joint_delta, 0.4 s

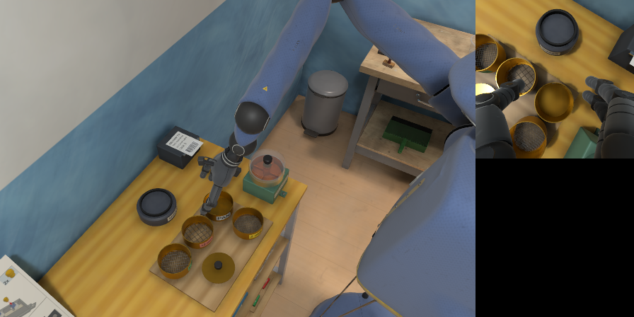R joints 114 4 -117 115 -49 -12 -111, 662 217 935, 33 26 -90, 63 -77 1, 112, tips 0 -68 177, 15 67 178, -15 67 178. Torso joints 664. Camera 86 732 1999, 42 -49 -76, -75 -66 0

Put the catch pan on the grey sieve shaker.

R497502497506500496499501t500500501i500500500m500500500
